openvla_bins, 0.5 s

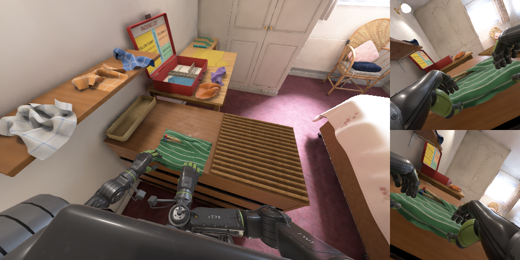R -44 193 616, -3 8 100, 26 -96 9, 30, tips 15 24 124, 21 69 126, 4 69 125, -13 69 121, -28 72 109. L -184 155 644, 35 18 92, -26 96 -9, 30, tips 14 -24 124, 21 -69 125, 4 -69 125, -12 -70 121, -27 -72 109. Base. Head 12 50. Camera 1314, 0 -64 -77

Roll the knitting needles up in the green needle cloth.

130 109 116 90 119 135 80 128 128 128 128 128 128 128 128 128 128 128 128 128 128 128 130 109 116 91 121 136 80 128 128 128 128 128 128 128 128 128 128 128 128 128 128 128 128 128 128 128 128
